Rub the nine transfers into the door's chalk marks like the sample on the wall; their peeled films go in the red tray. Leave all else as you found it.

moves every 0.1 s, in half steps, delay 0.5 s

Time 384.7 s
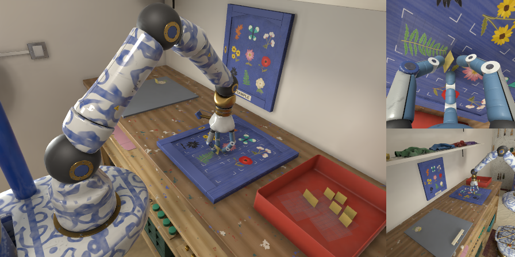C532 R528644439500600500581500558024t500480647i517510646m483510647e482533394

R496502495500498500500t500505500
R498502499t500505500i496498500m504497500
Rt500505500i496498500m504497500
Rt500505500i496498500m504497500
Rt500505500i496498500m505498500
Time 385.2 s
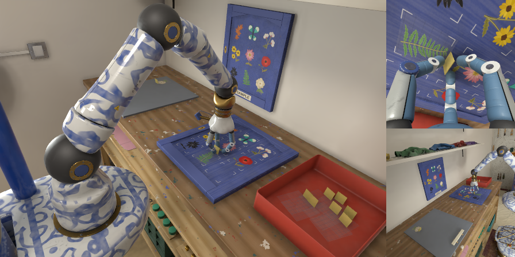C532 R527644439500600500581500559022t500482647i517510646m484509647e482533394

Rt500505500i496498500m505498500
Rt500501500i496497500m505497500
Ri496497500m500499500
R500502500501500498500t500499499i495496499
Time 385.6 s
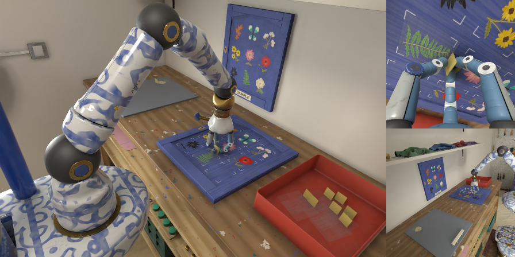C532 R527644438500600500580500559010t500488647i512507646m488506647e482532394

R495502497508500489500t500504498i497498498m504497497
R490502492516500479500t500511495i489493493m514492492
R489500492520500472500t500518490i481488485m522487484
R490500492521500470500t500522486i476485479m527484478
